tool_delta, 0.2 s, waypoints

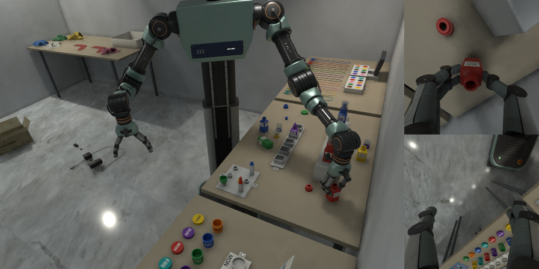R -361 675 940, 0 100 0, 98 0 19, 126, tips 0 -75 146, 12 74 147, -12 74 147. L 454 838 798, 0 100 1, 97 0 25, 32, tips 0 24 145, 12 -25 146, -12 -25 146. Base. Camera 897, -5 55 83, 100 9 0

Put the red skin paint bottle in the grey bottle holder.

R500501500500500502500i500500500m500500500 L511493481499499500486t500480493i500516495m500516496 B500500500
